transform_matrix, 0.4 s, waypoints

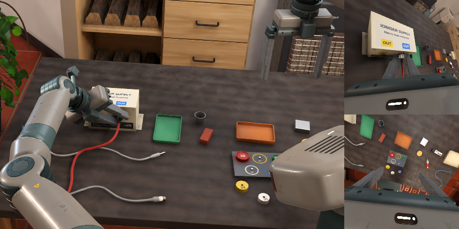R 700 -174 313, 0 0 -100, 0 -100 0, 128. L 882 245 60, 40 -62 -67, -13 -77 63, 31. Camera -367 334 1015, 79 -16 -60, -16 -99 5
right matrix: 1.000 -0.001 -0.001 0.700 -0.001 -1.000 -0.002 -0.174 -0.001 0.002 -1.000 0.313; gripper: 0.128
left matrix: 0.907 -0.135 0.399 0.882 0.160 -0.767 -0.622 0.245 0.390 0.628 -0.674 0.060; gripper: 0.031

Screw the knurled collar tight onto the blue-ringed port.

right matrix: 1.000 -0.001 0.000 0.700 -0.001 -1.000 -0.001 -0.174 0.000 0.001 -1.000 0.313
left matrix: 0.932 -0.087 0.352 0.883 0.278 -0.452 -0.848 0.245 0.232 0.888 -0.397 0.059
